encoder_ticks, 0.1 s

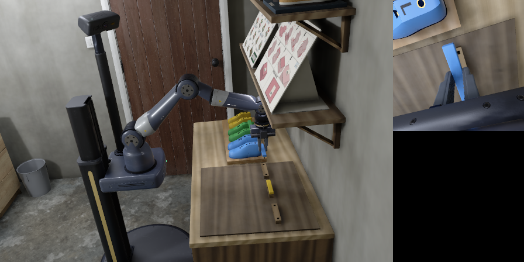R joints 5 56 48 0 76 -93, 665 -48 124, 0 0 -100, 100 -2 0, 17. Torso joints 498. Base. Camera 438 -1531 1005, -5 89 -45, 99 0 -10
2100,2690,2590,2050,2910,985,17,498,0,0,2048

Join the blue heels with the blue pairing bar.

2054,2667,2597,2051,2929,1031,0,498,0,0,2048
